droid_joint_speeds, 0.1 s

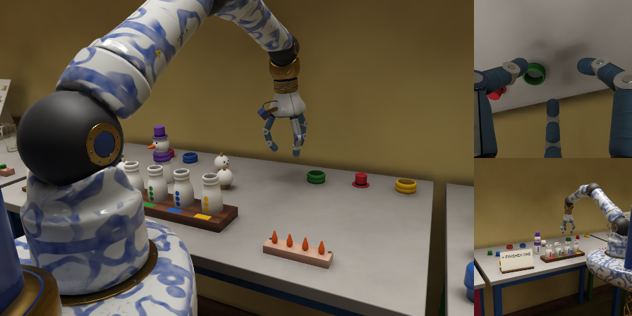R joints 23 50 -3 66 1 57 -46, 616 -266 110, 9 -7 -99, 94 34 6, 65, tips 0 -40 146, 35 20 147, -35 20 147. Torso joints 473. Base. Camera -333 -240 392, 94 12 -31, 11 -99 -4

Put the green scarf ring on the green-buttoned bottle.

[0.20, 0.57, -0.03, -0.80, 0.08, 0.17, 0.06, 0.54, 0.000, 0.000, 0.000, 0.000, 0.000, 0.000, 0.000, 0.000, 0.000, 0.000, 0.000, 0.000, 0.00]
